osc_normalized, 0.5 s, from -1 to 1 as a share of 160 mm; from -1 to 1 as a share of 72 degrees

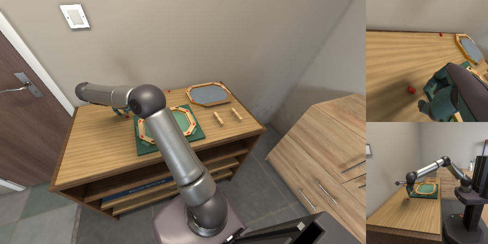R 670 125 69, 0 0 -100, 37 -93 0, 9, tips 15 29 124, 15 64 125, 6 43 74, -10 41 66, -22 40 59. Base. Camera 12 115 602, 59 -34 -73, -49 -87 0

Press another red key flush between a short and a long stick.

[0.112, -0.047, -0.203, -0.004, -0.006, 0.000, 0.81, -0.003, -0.027, 0.010, -0.002, 0.031, 0.011, 0.000, 0.001, 0.009, 0.000, -0.001, 0.007, 0.000, -0.001, 0.004, 0.000, 0.000, 0.000]
